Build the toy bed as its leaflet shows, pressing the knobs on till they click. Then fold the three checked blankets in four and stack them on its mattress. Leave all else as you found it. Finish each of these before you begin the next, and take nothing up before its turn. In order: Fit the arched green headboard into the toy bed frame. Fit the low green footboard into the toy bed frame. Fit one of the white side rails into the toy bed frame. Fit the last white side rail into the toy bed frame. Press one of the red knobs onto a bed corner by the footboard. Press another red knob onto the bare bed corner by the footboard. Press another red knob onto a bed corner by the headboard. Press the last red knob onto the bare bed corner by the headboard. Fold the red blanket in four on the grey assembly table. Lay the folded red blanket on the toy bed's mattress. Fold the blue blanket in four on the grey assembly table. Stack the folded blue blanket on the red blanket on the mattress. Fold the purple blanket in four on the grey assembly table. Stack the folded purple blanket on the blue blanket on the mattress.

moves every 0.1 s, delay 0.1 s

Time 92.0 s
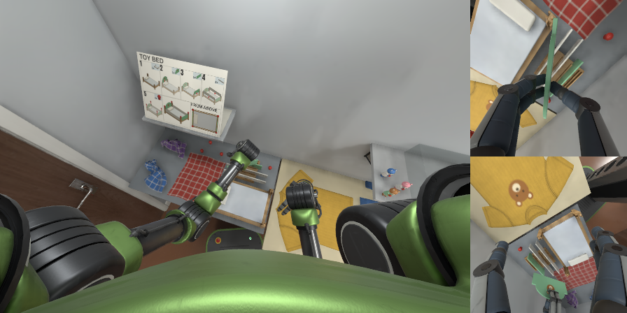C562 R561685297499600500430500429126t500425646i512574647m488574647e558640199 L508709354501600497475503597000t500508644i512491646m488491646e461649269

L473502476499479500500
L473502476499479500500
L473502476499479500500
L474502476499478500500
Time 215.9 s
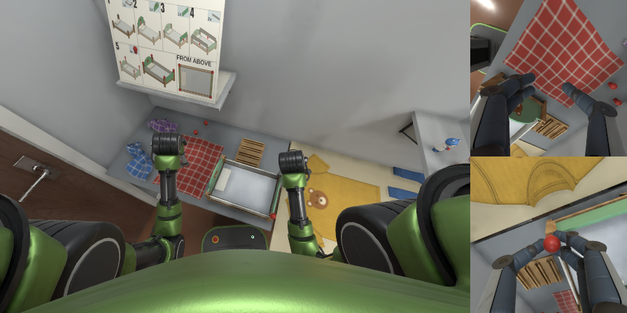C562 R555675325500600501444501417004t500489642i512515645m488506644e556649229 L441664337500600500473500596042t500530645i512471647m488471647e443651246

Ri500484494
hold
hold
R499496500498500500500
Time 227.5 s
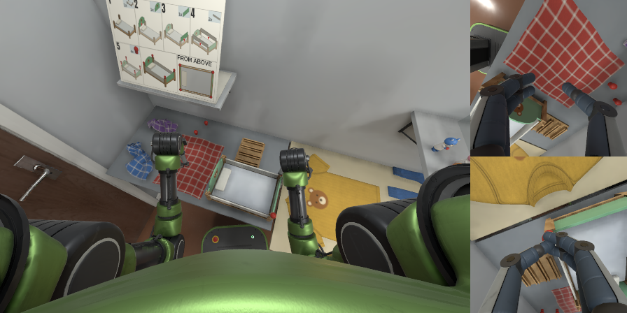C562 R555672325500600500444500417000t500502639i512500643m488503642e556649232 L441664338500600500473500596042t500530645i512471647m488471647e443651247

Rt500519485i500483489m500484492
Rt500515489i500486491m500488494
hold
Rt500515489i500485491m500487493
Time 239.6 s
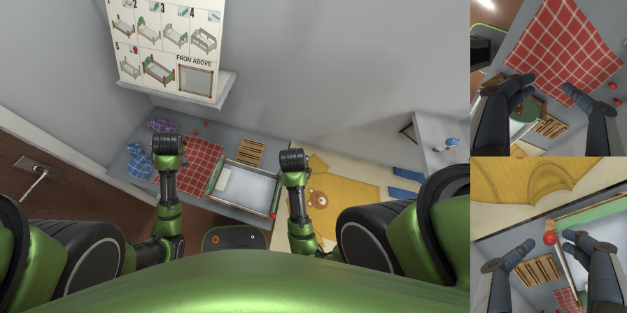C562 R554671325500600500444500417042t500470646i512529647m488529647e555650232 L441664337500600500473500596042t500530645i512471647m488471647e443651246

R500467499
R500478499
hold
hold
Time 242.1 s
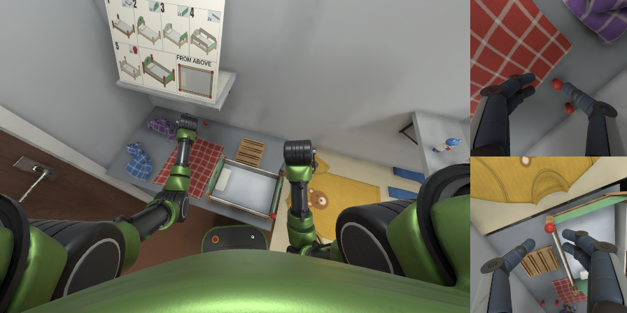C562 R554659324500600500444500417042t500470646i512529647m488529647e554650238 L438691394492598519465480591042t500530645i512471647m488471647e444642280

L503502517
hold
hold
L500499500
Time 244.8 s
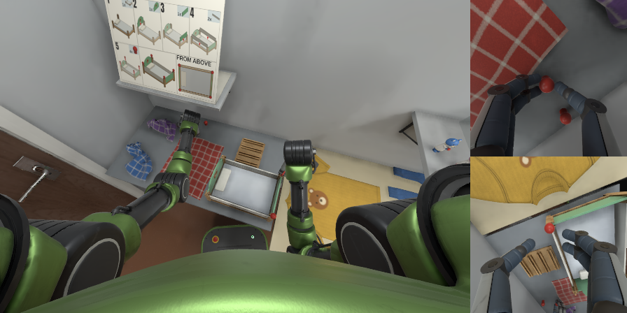C562 R554659324500600500444500417042t500470646i512529647m488529647e554650238 L439700402495599512465487593019t500517646i512480646m488483647e445635293

Lt500491496i500506498m500507497
Lt500484492i500512495m500513495
Lt500479490i500517493m500517493
hold
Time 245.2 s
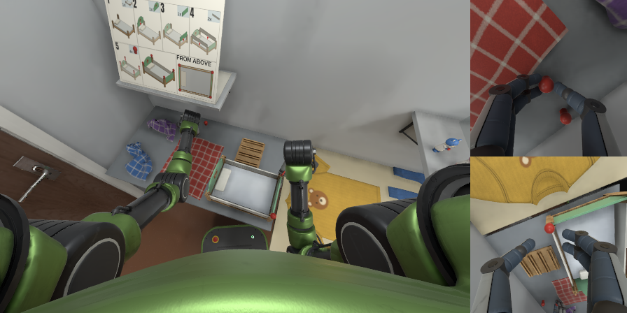C562 R554659324500600500444500417042t500470646i512529647m488529647e554650238 L439700402495599512465487593015t500515645i512481647m488484646e445635293

hold
L500492498t500482492
L499485496
L499478489
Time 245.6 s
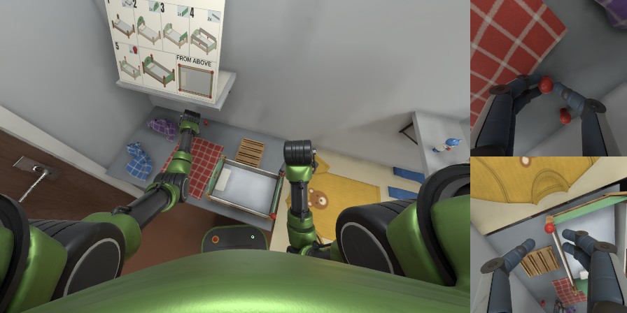C562 R554659324500600500444500417042t500470646i512529647m488529647e554650238 L439699402495599512465487593015t500514644i512481647m488484646e445635293

L500475480500499500500
L501478467500498500500
L503482456500497500500
L503488447500497500500
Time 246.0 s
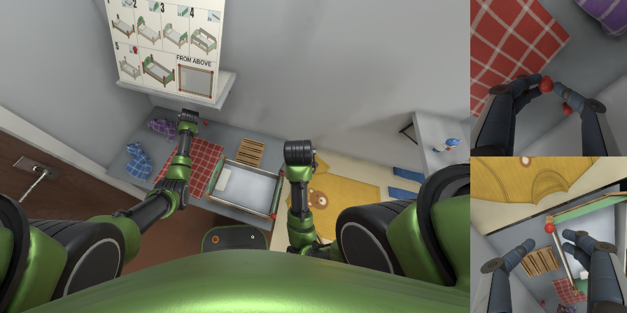C562 R554659324500600500444500417042t500470646i512529647m488529647e554650238 L439692396495599512464487592015t500514644i512481647m488484646e445639288

L504490443500497500500
L504491442499497500500
L505490443499496500500
L510484449499496500500
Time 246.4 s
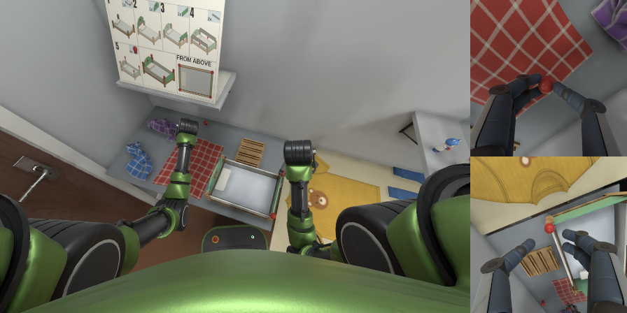C562 R554659324500600500444500417042t500470646i512529647m488529647e554650238 L440689379495599512461487591015t500514644i512481647m488484646e445646272

L517476456499496499500i500517493
L524468464498496499500
L528463469498496499500
L530460472498496499500
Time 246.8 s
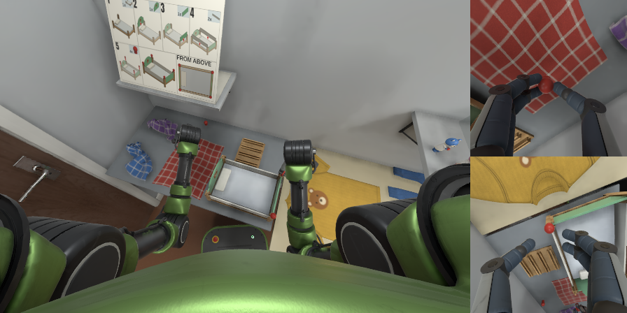C562 R554659325500600500444500417042t500470646i512529647m488529647e554650238 L446682366495599511457488589015t500514644i512482646m488484646e445649261

L531460473498496499500
L535464474498496499500
L539469476498497499500
L545479479498497499500
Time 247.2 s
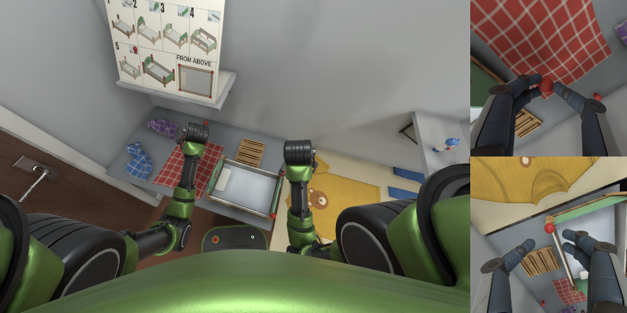C562 R554659325500600500444500417042t500470646i512529647m488529647e554650238 L455671358495599509453490588015t500514644i512482646m488484646e447649259

L550488483498498499500
L554494485498498499500
L554498487498498499500
L549501488498498499500
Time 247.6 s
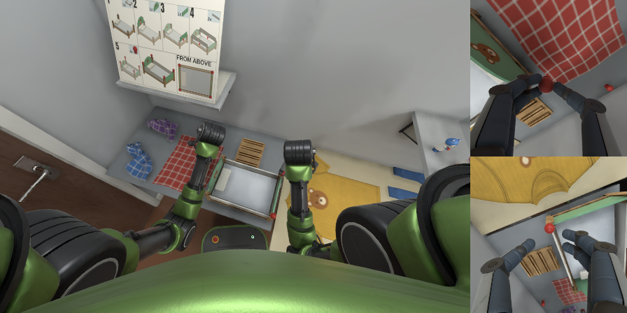C562 R554659325500600500444500417042t500470646i512529647m488529647e554650238 L470667352496600507451492587015t500514644i512482646m488484646e450649260

L540505490t500483493m500517493
L526510493
L514513496
L505512497
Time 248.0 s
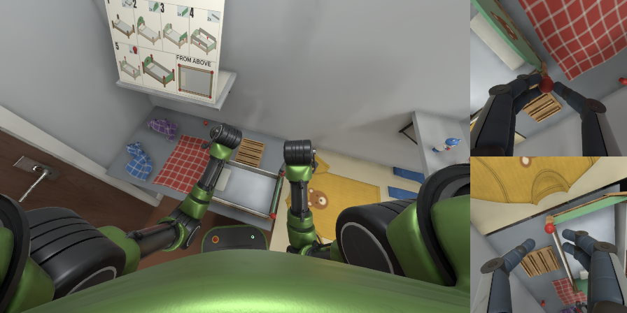C562 R554659325500600500444500417042t500470646i512529647m488529647e554650238 L482668350496600506449493586015t500515644i512482646m488484646e454648262

L501507498
hold
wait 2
L500500499
L500501499499499500500i500518492
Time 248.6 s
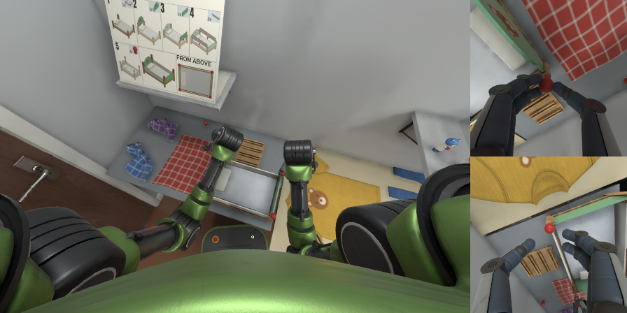C562 R554659325500600500444500417042t500470646i512529647m488529647e554650238 L483671349497600505449494586015t500515644i512482646m488484646e454648261

L500503499
L500505499
L499506499
L499506499
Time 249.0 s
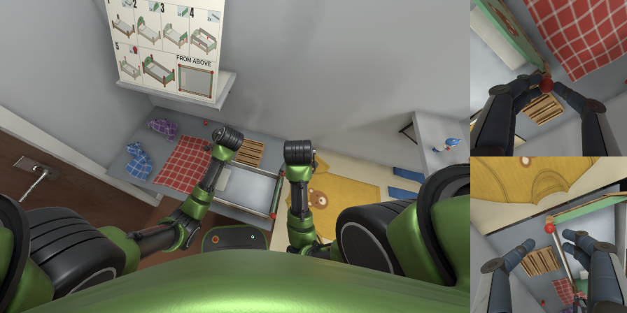C562 R554659325500600500444500417042t500470646i512529647m488529647e554650238 L483672349497600505449494586015t500515644i512482646m488484646e454648262

L499505499
L500505499
L500504499
L500504499
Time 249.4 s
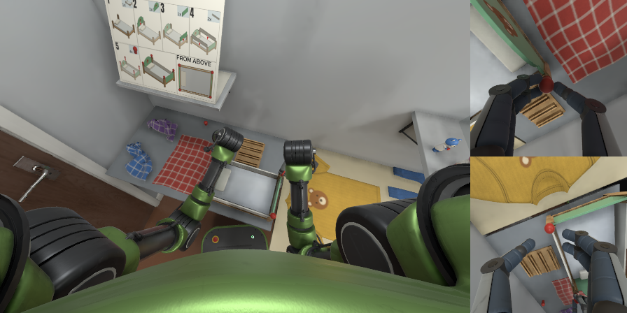C562 R554659325500600500444500417042t500470646i512529647m488529647e554650238 L483674349497600504449494586015t500515644i512482646m488484646e454648261

hold
hold
hold
hold
L499500498t500477489i500522490m500521491
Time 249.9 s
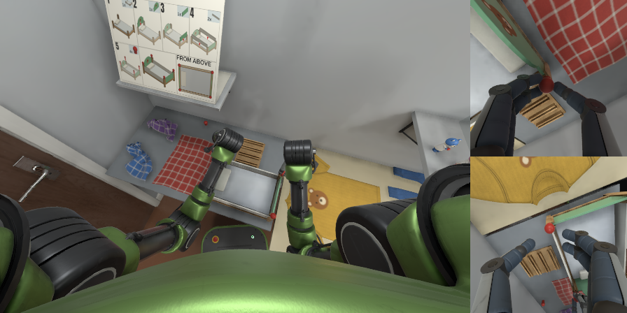C562 R554659325500600500444500417042t500470646i512529647m488529647e554650238 L483675349497600505449494586015t500515644i512482646m488484646e454648261

L499501498t500476488i500523489m500522490
hold
L499502499t500475488
L499503499
hold
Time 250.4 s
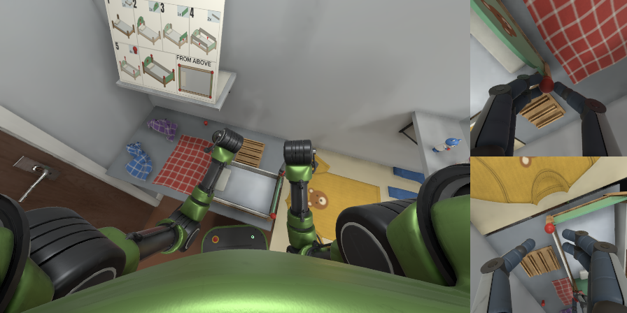C562 R554659325500600500444500417042t500470646i512529647m488529647e554650238 L483675349497600505449494586014t500515644i512483646m488485646e454648260

L499504499
L499505499
hold
hold
hold
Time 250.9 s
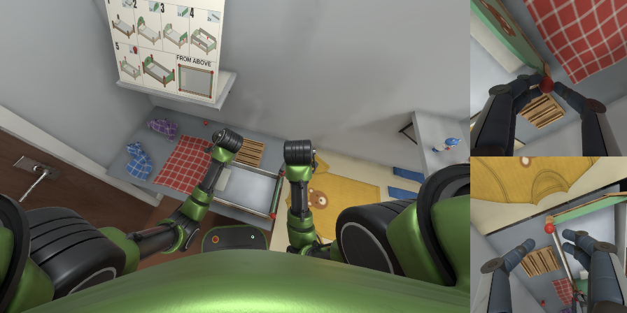C562 R554659325500600500444500417042t500470646i512529647m488529647e554650238 L483676350497600505449494586014t500515644i512483645m488485646e453648261

L499505498
hold
L499506498
hold
L499507498
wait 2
L499505498
L499503499
L499501499
L499498499
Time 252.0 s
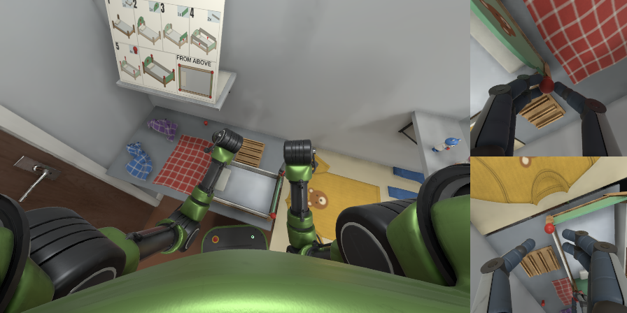C562 R554659325500600500444500417042t500470646i512529647m488529647e554650239 L483676350497600505449494586014t500515644i512483645m488485646e453648261

L499497498
L499496498
hold
hold
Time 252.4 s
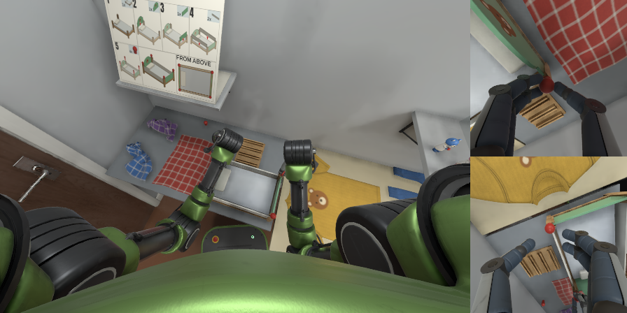C562 R554659325500600500444500417042t500470646i512529647m488529647e554650238 L483675349497600504449495586014t500515645i512483645m488485646e453648260

L500496499
hold
hold
hold
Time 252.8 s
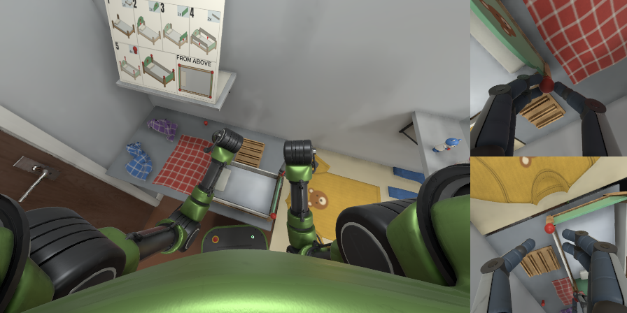C562 R554659324500600500444500417042t500470646i512529647m488529647e554650238 L483675349497600504449494586014t500515645i512483645m488485646e454648260

L500499499
L500500499
L500501499
L500501499
hold
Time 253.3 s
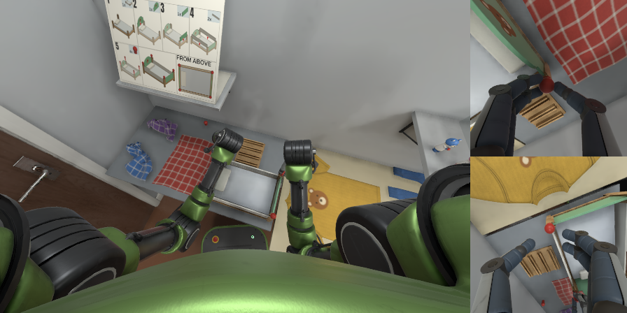C562 R554659324500600500444500417042t500470646i512529647m488529647e554650238 L483675349497600505449494586014t500515645i512483645m488485646e454648260

L500500499
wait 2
Lt500487495i500512495m500511496
Lt500501500i500501500m500501500
Lt500502500i500499500m500499500
Lt500502500i500498500m500497500
Lt500503500i500496500m500496500
Lt500509500i500491500m500491500
Lt500510500i500491500m500491500
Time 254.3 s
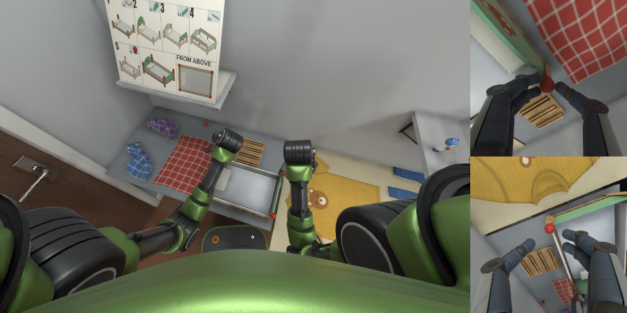C562 R554659325500600500444500417042t500470646i512529647m488529647e554650238 L483676349497600504449494586022t500519645i512479646m488481646e454648260

Lt500507500i500495500
Li500499500
Li500501501
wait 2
L499492499
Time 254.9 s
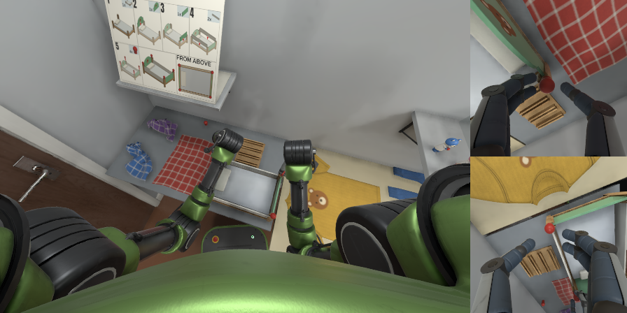C562 R554659325500600500444500417042t500470646i512529647m488529647e554650238 L483676349497600504449494586037t500528645i512473647m488473646e454648260

L498484499
L493474501
L485470503501500499500
L470476507503500499500
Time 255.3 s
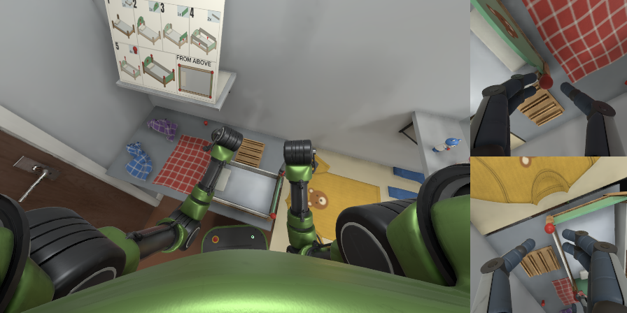C562 R554659325500600500444500417042t500470646i512529647m488529647e554650238 L482671349497600505449494586037t500528645i512474647m488473646e454648261

L457487510504500499500
L448502514504500498500
L446513518505500498500
L450524521505500497500
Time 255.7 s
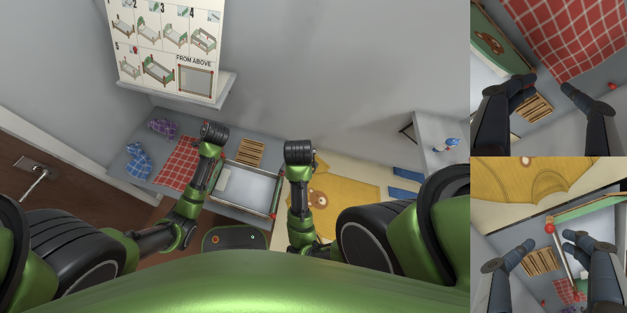C562 R554659325500600500444500417042t500470646i512529647m488529647e554650238 L470667353498600508449492585037t500528645i512474647m488473646e451648261

L456532524506500497500
L461538525506500497500
L463541527507500497500
L467540531506500497500
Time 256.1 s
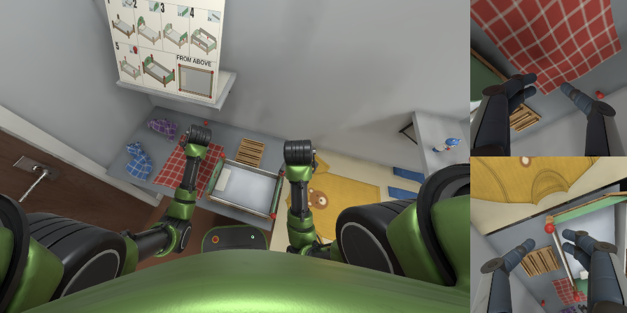C562 R554659325500600500444500417042t500470646i512529647m488529647e554650238 L457677361502599513448490585037t500528645i512474647m488473646e447649258

L471537536506500497500
L481528544505500497500
L490520552
L497513557
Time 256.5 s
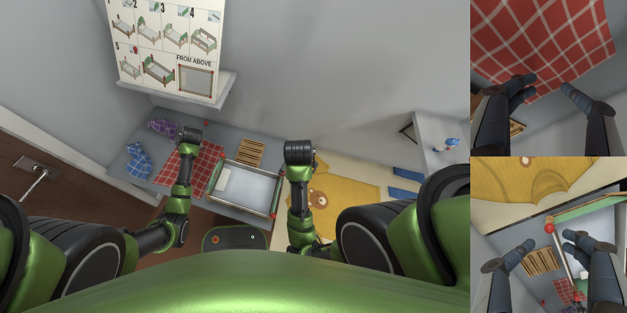C562 R554659325500600500444500417042t500470646i512529647m488529647e554650238 L448688373505598518448487584037t500528645i512474647m488473646e445649261

L500509560502499499500
L501508561
L503507561502500498500
L505505561
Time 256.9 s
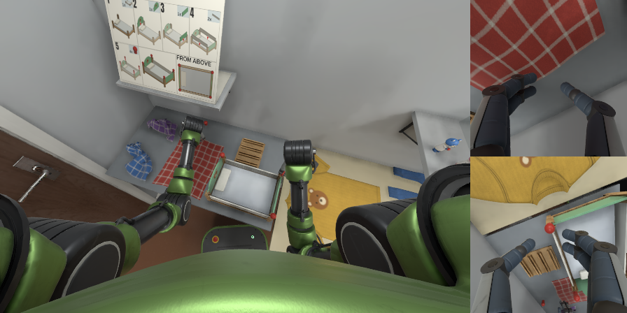C562 R554659324500600500444500417042t500470646i512529647m488529647e554650238 L448692391506598520447486584037t500528645i512474647m488473646e446644277

L507504560
L508501554
L509500547
L509499537
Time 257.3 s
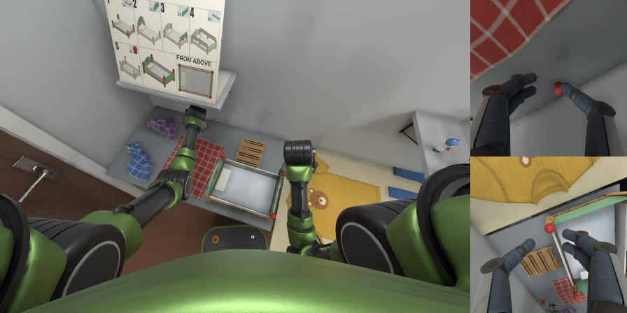C562 R554659324500600500444500417042t500470646i512529647m488529647e554650238 L450693409507598520447486584037t500528645i512474647m488473646e448634295

L508498527
L505498516
hold
hold
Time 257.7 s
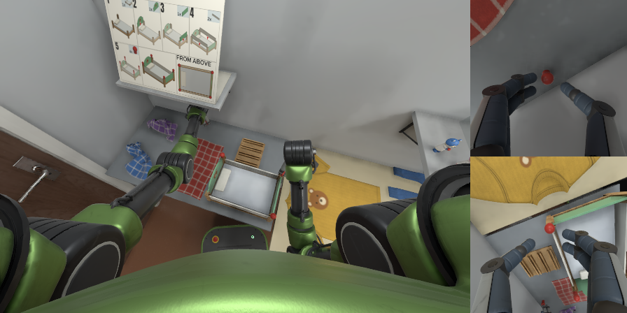C562 R554659324500600500444500417042t500470646i512529647m488529647e554650238 L452693418507598521447486584037t500528645i512474647m488473646e449624306

hold
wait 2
L500501500
L500504500
L500509501
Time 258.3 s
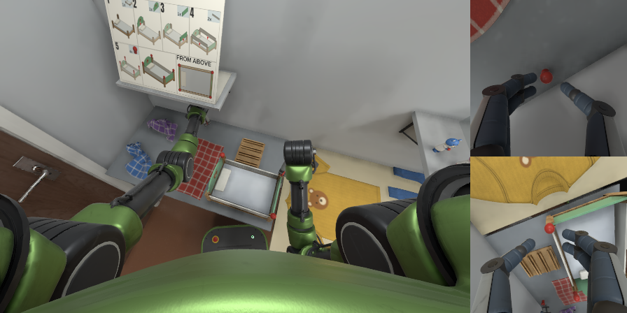C562 R554659324500600500444500417042t500470646i512529647m488529647e554650238 L453693418507598521447486584037t500528645i512474647m488473646e449623307

L500512500
L500514500
L501513500
L500511500
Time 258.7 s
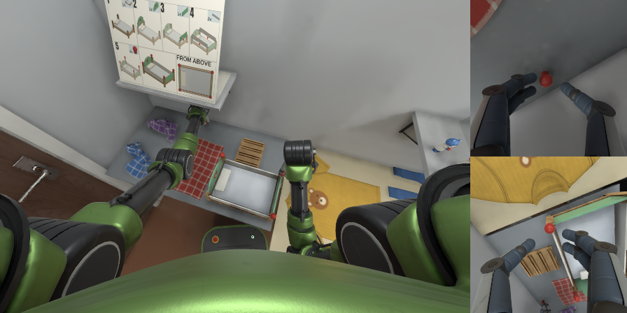C562 R554659324500600500444500417042t500470646i512529647m488529647e554650238 L453697419507598521447486584037t500528645i512474647m488473646e450622309

L500508500
L500505499
hold
hold
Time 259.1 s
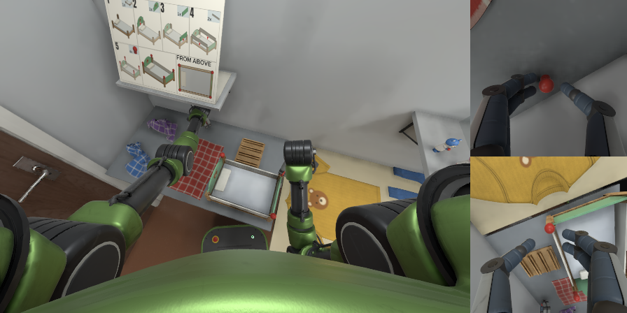C562 R554659324500600500444500417042t500470646i512529647m488529647e554650238 L453700419507598521447486584037t500528645i512474647m488473646e450619311

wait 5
L500498498
hold
hold
hold
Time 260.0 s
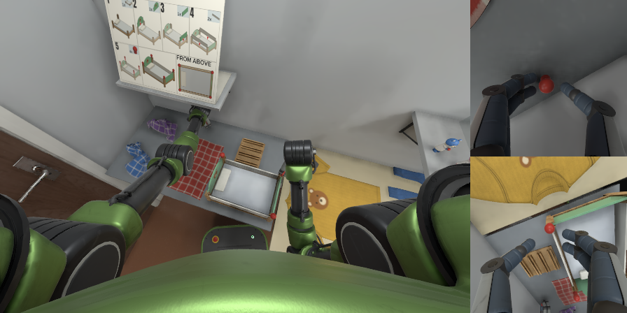C562 R554659324500600500444500417042t500470646i512529647m488529647e554650238 L453700419507598521447486584037t500528645i512474647m488473646e450619311

hold
Lt500496501i500505500m500504501
hold
Lt500495500i500505500m500504500
Lt500494500i500505500m500505500
Lt500494500i500505500m500506500
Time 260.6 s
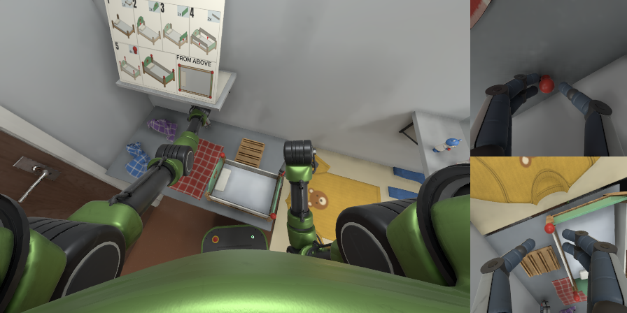C562 R554659324500600500444500417042t500470646i512529647m488529647e554650238 L453700419507598521447486584030t500524646i512478647m488477647e450619311

Lt500495500i500505500
Lt500494500i500505500m500505500
Lt500497500i500506500m500506500
Lt500496499i500503499m500503499
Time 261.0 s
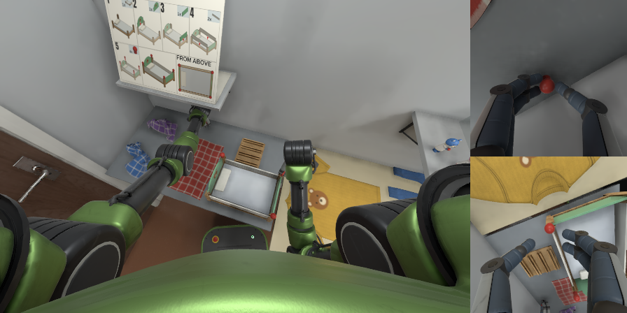C562 R554659324500600500444500417042t500470646i512529647m488529647e554650238 L453700419507598521447486584019t500518646i512482647m488482647e450619311

Lt500488494i500509496m500509496
Lt500480491i500514494m500514494
Lt500479489i500516493m500517493
Lt500480491i500517493
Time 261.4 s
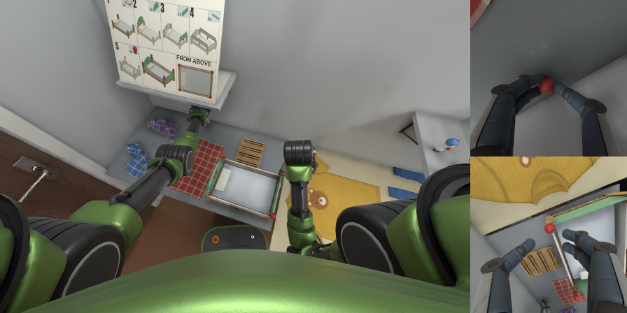C562 R554659324500600500444500417042t500470646i512529647m488529647e554650238 L453700419507598521447486584015t500516645i512484647m488483646e450619311

Lt500481491
Lt500482492m500517493
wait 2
L499492497
L498485494
